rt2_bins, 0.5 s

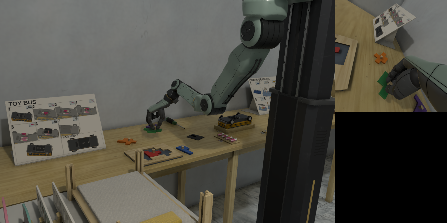R 312 -613 73, 0 -1 -100, 95 -31 0, 4, tips 20 44 148, 30 68 150, 8 67 149, -13 50 68. Base. Camera 654 918 576, -25 -93 -25, -97 25 2

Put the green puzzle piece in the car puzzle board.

0 154 198 131 128 129 76 255 128 128 128 128 128 128 128 128 128 128 129 127 128 128 128
